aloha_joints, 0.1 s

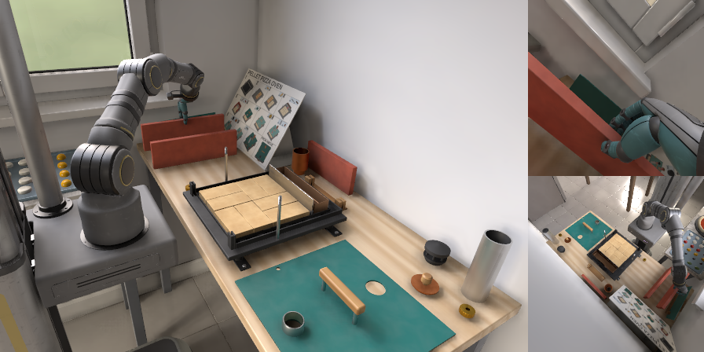R joints -54 50 -9 58 39 46 -55, 402 508 126, -1 0 -100, 10 99 0, 13, tips 12 26 104, 19 51 106, 4 53 105. Torso joints 515. Base. Camera 7 -748 601, 45 75 -48, 87 -50 4
[-0.942, 0.880, -0.160, 1.006, 0.676, 0.810, -0.956, 0.16, 0.012, 0.026, 0.104, 0.019, 0.051, 0.106, 0.004, 0.053, 0.105, 0.515, 0.000, 0.000, 0.000]

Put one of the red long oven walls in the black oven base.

[-0.917, 0.766, -0.176, 0.997, 0.640, 0.943, -0.930, 0.00, 0.014, 0.041, 0.099, 0.018, 0.039, 0.102, 0.004, 0.048, 0.103, 0.515, 0.000, 0.000, 0.000]
